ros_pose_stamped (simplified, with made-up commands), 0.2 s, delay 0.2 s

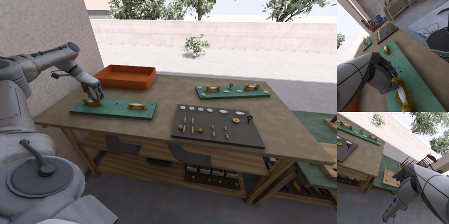R 501 -450 255, 0 0 -100, 100 0 0, 104, tips 9 -10 133, 25 112 135, 7 113 135, -11 113 131. L 484 714 66, -1 0 -100, -40 92 0, 16, tips 16 -33 135, 26 -66 136, 7 -65 135, -11 -46 60. Base. Head 29 39. Camera 129 44 482, 68 38 -63, 49 -87 0
right_pose: {position: {x: 0.5014, y: -0.4499, z: 0.2546}, orientation: {x: -0.707, y: -0.707, z: 0.001, w: 0.001}}
right_gripper: {position: 0.1037}
right_thumb: {thumb_x: 0.0088, thumb_y: -0.0100, thumb_z: 0.1331}
right_index: {index_x: 0.0249, index_y: 0.1122, index_z: 0.1349}
right_middle: {middle_x: 0.0065, middle_y: 0.1127, middle_z: 0.1353}
right_ring: {ring_x: -0.0114, ring_y: 0.1131, ring_z: 0.1313}
left_pose: {position: {x: 0.4838, y: 0.7139, z: 0.0663}, orientation: {x: 0.202, y: -0.979, z: -0.002, w: 0.003}}
left_gripper: {position: 0.0161}
left_thumb: {thumb_x: 0.0157, thumb_y: -0.0334, thumb_z: 0.1348}
left_index: {index_x: 0.0261, index_y: -0.0660, index_z: 0.1360}
left_middle: {middle_x: 0.0067, middle_y: -0.0654, middle_z: 0.1353}
left_ring: {ring_x: -0.0107, ring_y: -0.0463, ring_z: 0.0600}
base: {forward: 0.0000, left: 0.0000, turn_left: 0.000}
head: {pan: 0.513, tilt: 0.674}

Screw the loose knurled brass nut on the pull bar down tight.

right_pose: {position: {x: 0.5012, y: -0.4500, z: 0.2548}, orientation: {x: -0.707, y: -0.707, z: 0.000, w: 0.001}}
left_pose: {position: {x: 0.4832, y: 0.7136, z: 0.0672}, orientation: {x: 0.565, y: -0.825, z: -0.001, w: 0.001}}
left_gripper: {position: 0.0229}
left_thumb: {thumb_x: 0.0152, thumb_y: -0.0304, thumb_z: 0.1347}
left_index: {index_x: 0.0261, index_y: -0.0695, index_z: 0.1360}
left_middle: {middle_x: 0.0067, middle_y: -0.0694, middle_z: 0.1351}
left_ring: {ring_x: -0.0107, ring_y: -0.0454, ring_z: 0.0620}
base: {forward: 0.0000, left: 0.0001, turn_left: 0.000}
head: {pan: 0.511, tilt: 0.675}
